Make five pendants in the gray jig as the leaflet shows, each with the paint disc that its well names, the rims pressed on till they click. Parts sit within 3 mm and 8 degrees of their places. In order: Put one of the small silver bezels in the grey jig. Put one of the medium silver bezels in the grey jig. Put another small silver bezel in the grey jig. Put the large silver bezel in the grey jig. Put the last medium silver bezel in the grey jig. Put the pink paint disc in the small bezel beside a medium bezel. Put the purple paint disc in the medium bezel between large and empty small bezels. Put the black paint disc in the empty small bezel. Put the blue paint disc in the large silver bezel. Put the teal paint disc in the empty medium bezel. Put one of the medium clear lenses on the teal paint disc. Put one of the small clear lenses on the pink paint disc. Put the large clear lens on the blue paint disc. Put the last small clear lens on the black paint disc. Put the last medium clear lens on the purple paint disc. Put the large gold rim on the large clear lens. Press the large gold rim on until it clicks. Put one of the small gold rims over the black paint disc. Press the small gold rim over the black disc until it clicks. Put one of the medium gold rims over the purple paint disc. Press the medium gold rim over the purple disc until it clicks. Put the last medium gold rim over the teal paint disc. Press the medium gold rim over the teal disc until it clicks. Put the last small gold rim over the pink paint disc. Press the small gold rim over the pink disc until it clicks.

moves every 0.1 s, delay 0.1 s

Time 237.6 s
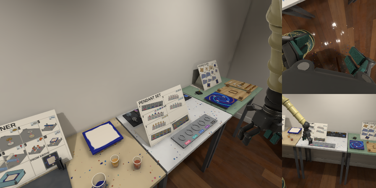C529 R625612351500600501600500504112e549471304 E497529

hold
E490504
E466513
E432526
E400539
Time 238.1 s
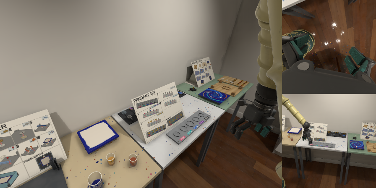C530 R615612360500600501599500511112e543471308 E493530

E379547
E376549
E390543
E419531
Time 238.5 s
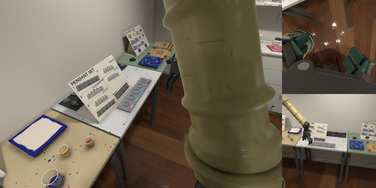C541 R540608401500600501582500557112e501467321 E464541

hold
hold
hold
hold
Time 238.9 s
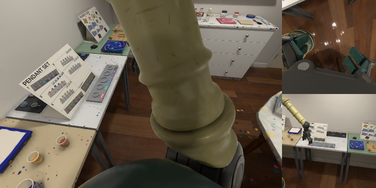C546 R502606407500600501568500573112e481465321 E452546

hold
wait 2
R500498500
R500494500e500495500
R500488499e500488500
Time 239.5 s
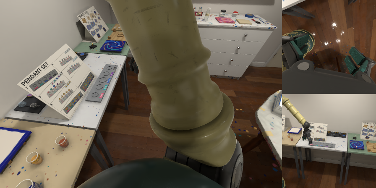C546 R501606407500600501568500573112e481465320 E452546

R500482499e500482501
R500477499e500479499
R500474500e500478497
R499475500e500478497
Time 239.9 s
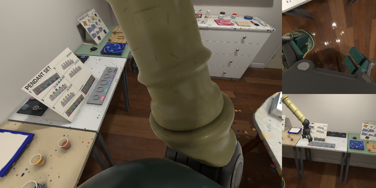C546 R502605407500600501568500573112e481465320 E452546

R499477500e500479499
R500481500e500480501
R500481500e500480501
R500480499e500480500
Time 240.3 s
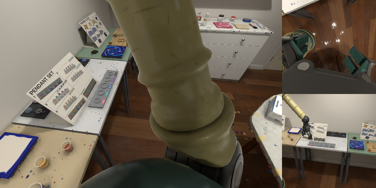C546 R502604407500600501568500573112e481466319 E452546

R500479499e500479500
R500479499e500479500
R499479500e500479500
R500479500e500479500
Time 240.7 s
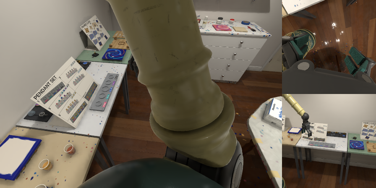C546 R501604407500600501568500573112e481465319 E452546

R500479500e500479500
R500480499e500480501
R500480499e500480501
R500483500e500480503
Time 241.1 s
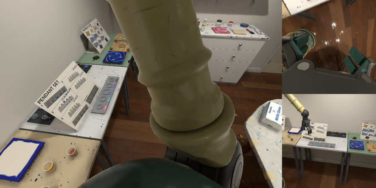C546 R501604407500600501568500573112e481466319 E452546

R500489500e500485504
Re499493503
hold
hold
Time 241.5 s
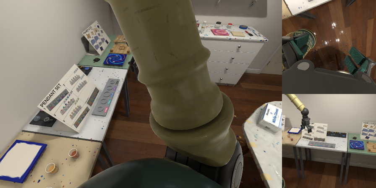C546 R502607407500600501568500573112e480465321 E452546

hold
R500498499
E503501
E519503
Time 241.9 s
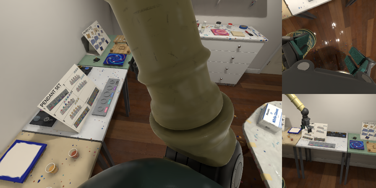C546 R502606407500600501568500573112e481465321 E452546

E549508
E580513
E601516
E602516
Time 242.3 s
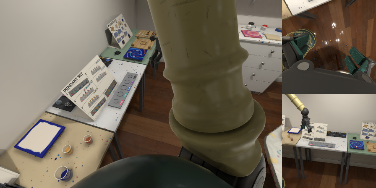C548 R549605400500600501585500552112e505464323 E468548

E581513
hold
hold
hold
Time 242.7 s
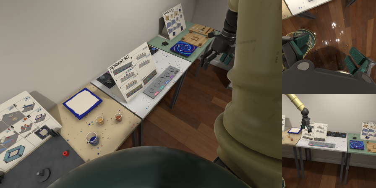C551 R592604381500600501596500527112e529464318 E483551

hold
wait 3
B500500499
B500500494
B500500485
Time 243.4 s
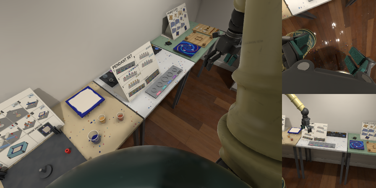C551 R594604380500600501597500526112e531464317 E484551

B500500475
B500500467
R501500499 B500500459
R501500499 B500500451
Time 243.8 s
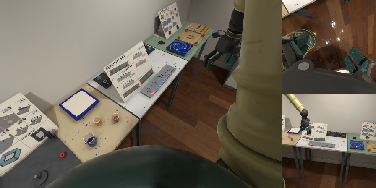C551 R594604380500600501597500526112e532464317 E484551

B500500444
R501499499 B500500437
B500500431
B500500427
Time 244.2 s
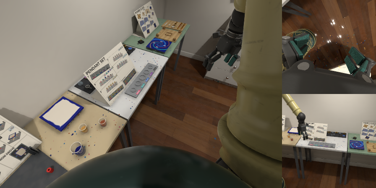C551 R594604379500600501597500526112e534463317 E484551

B500500423
B500500419
B500500417
B500500416
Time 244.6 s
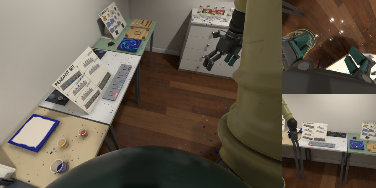C551 R594604379500600501597500526112e531463317 E484551

B500500417
R500499499 B500500418
B500500419
B500500423
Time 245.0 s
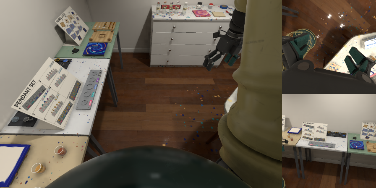C551 R595604379500600501597500526112e531463317 E484551

R499500500 B500500426
B500500433
B500500438
B500500444
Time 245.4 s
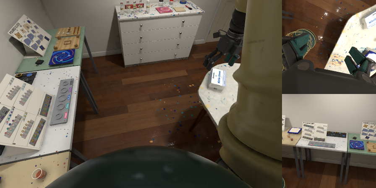C551 R595604379500600501597500526112e533463317 E484551

B500500450
R499499500 B500500459
R498500500 B500500467
B500500476
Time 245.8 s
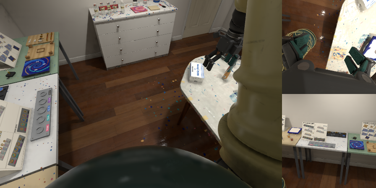C551 R594604379500600501597500526112e532463317 E484551

R498499500 B500500485
R498499501
B504500499
B510500500
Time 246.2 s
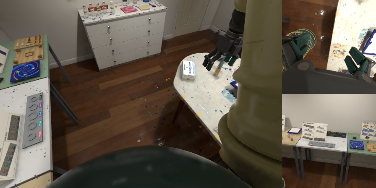C551 R594604380500600501597500526112e531463317 E484551

B517500500
B525500501
B532500501
B539500501
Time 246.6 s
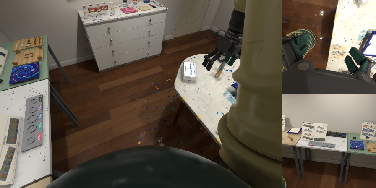C551 R594604380500600501597500526112e530463320 E484551

B545500501
B551500500
B555500500
B559500500
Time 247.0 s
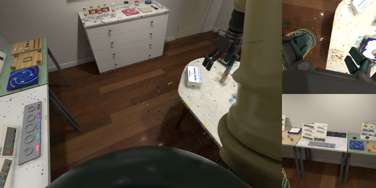C551 R594604380500600501597500526112e530463321 E484551

B563500501
B566500501
B568500500
B569500500
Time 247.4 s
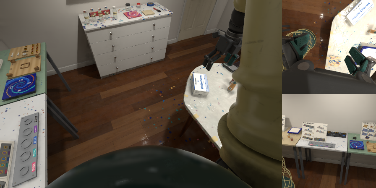C551 R594604380500600501597500526112e531463318 E484551

B570500501
B569500501
B566500501
B564500501
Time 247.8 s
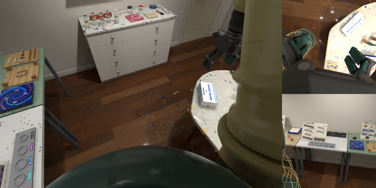C551 R594604380500600501597500526112e531463317 E484551

B562500500
B558500500
B553500500
B548500500
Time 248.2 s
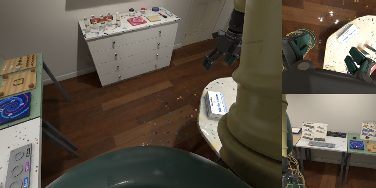C551 R594604380500600501597500526112e531463317 E484551

B542500500
B536500501
B529500501
B521500500
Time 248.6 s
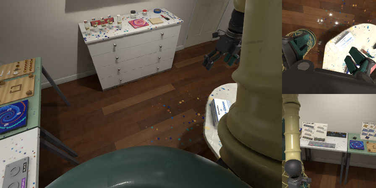C551 R594604380500600501597500526112e530463318 E484551

B514500500
B507500500
B502500502
B500500507
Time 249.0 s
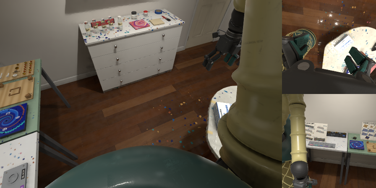C551 R594604380500600500597500526112e531464317 E484551

B500500514
B501500521
R498500501 B502500527
B502500533
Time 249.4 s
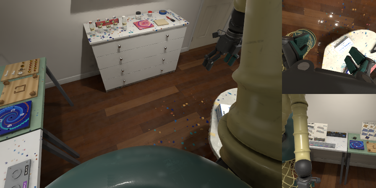C551 R594604380500600501597500526112e531463318 E484551

B502500540
R499499500 B503500546
R498500500 B504500551
B504500555
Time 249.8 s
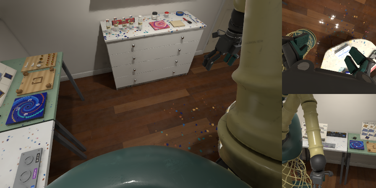C551 R594604380500600501597500526112e530464318 E484551

B504500561
R499499500 B504501566
B505501569
B506501572
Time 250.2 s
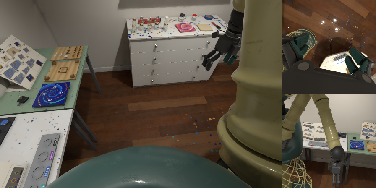C551 R593604380500600501597500526112e527464319 E484551

B506501576
B505501579
R499499499 B505501582
B506501583
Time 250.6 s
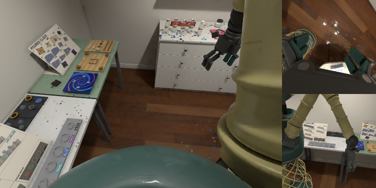C551 R593605380500600500597500526112e530464317 E484551

B506501584
B506501586
B506501586
B506501585
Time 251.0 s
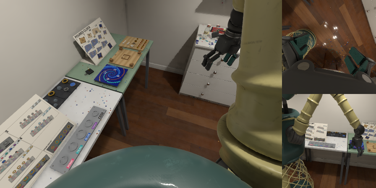C551 R593605380500600500597500526112e530464317 E484551

B506501585
R499499499 B506501585
B506501583
B506501582
